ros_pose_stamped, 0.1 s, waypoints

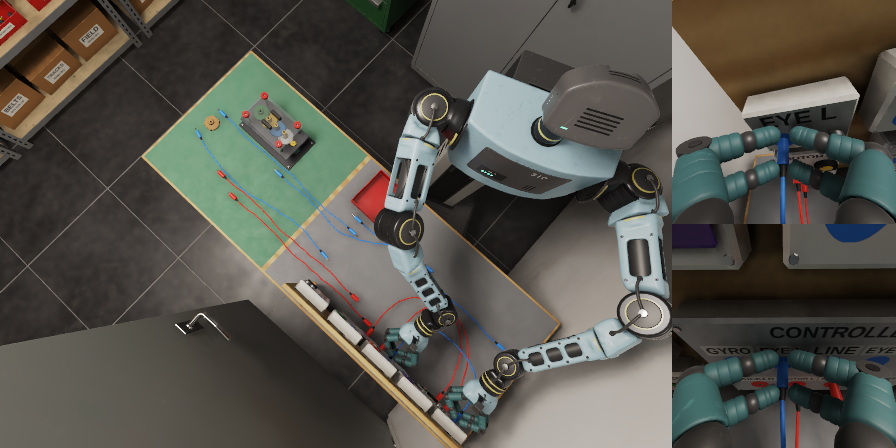R 650 -50 994, 82 -29 -50, -34 -94 0, 7, tips 19 -12 109, 19 11 108, -19 12 108, -19 -12 107. L 722 145 1103, 87 -19 -46, -33 -91 -26, 7, tips 19 12 108, 19 -11 108, -19 -12 107, -19 12 108. Base. Camera 514 -284 2213, -14 -6 -99, -39 92 0
right_pose: {position: {x: 0.6501, y: -0.0501, z: 0.9943}, orientation: {x: 0.852, y: -0.148, z: 0.495, w: 0.086}}
right_gripper: {position: 0.0067}
right_thumb: {thumb_x: 0.0186, thumb_y: -0.0122, thumb_z: 0.1086}
right_index: {index_x: 0.0186, index_y: 0.0107, index_z: 0.1078}
right_middle: {middle_x: -0.0186, middle_y: 0.0115, middle_z: 0.1077}
right_ring: {ring_x: -0.0186, ring_y: -0.0118, ring_z: 0.1072}
left_pose: {position: {x: 0.7219, y: 0.1455, z: 1.1026}, orientation: {x: -0.826, y: 0.215, z: -0.520, w: 0.021}}
left_gripper: {position: 0.0069}
left_thumb: {thumb_x: 0.0186, thumb_y: 0.0122, thumb_z: 0.1079}
left_index: {index_x: 0.0186, index_y: -0.0109, index_z: 0.1078}
left_middle: {middle_x: -0.0186, middle_y: -0.0118, middle_z: 0.1071}
left_ring: {ring_x: -0.0186, ring_y: 0.0119, ring_z: 0.1076}
base: {forward: 0.0000, left: 0.0000, turn_left: 0.000}

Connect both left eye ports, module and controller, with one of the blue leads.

right_pose: {position: {x: 0.6041, y: -0.0355, z: 1.0234}, orientation: {x: 0.851, y: -0.148, z: 0.497, w: 0.087}}
right_gripper: {position: 0.0124}
right_thumb: {thumb_x: 0.0186, thumb_y: -0.0145, thumb_z: 0.1094}
right_index: {index_x: 0.0186, index_y: 0.0145, index_z: 0.1090}
right_middle: {middle_x: -0.0186, middle_y: 0.0157, middle_z: 0.1090}
right_ring: {ring_x: -0.0186, ring_y: -0.0155, ring_z: 0.1093}
left_pose: {position: {x: 0.6754, y: 0.1613, z: 1.1314}, orientation: {x: -0.826, y: 0.214, z: -0.521, w: 0.021}}
left_gripper: {position: 0.0128}
left_thumb: {thumb_x: 0.0186, thumb_y: 0.0142, thumb_z: 0.1086}
left_index: {index_x: 0.0186, index_y: -0.0148, index_z: 0.1090}
left_middle: {middle_x: -0.0186, middle_y: -0.0161, middle_z: 0.1090}
left_ring: {ring_x: -0.0186, ring_y: 0.0162, ring_z: 0.1091}
